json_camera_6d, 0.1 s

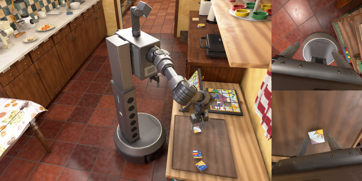R 431 259 1331, 7 78 62, -98 16 -9, 63. L 191 -69 1955, 7 78 63, 55 49 -68, 110. Base. Camera 1826, -7 -78 -63
{"right": {"position": [0.431, 0.259, 1.331], "rotation": [0.171, 0.606, -0.777, -0.983, 0.161, -0.091], "gripper": 0.063}, "left": {"position": [0.191, -0.069, 1.955], "rotation": [0.835, -0.390, 0.389, 0.546, 0.494, -0.677], "gripper": 0.110}, "base": [0.000, 0.000, 0.000]}

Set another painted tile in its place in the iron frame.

{"right": {"position": [0.432, 0.266, 1.337], "rotation": [0.177, 0.605, -0.776, -0.982, 0.165, -0.095], "gripper": 0.063}, "left": {"position": [0.191, -0.069, 1.955], "rotation": [0.835, -0.389, 0.389, 0.546, 0.494, -0.677], "gripper": 0.110}, "base": [0.000, 0.000, 0.000]}
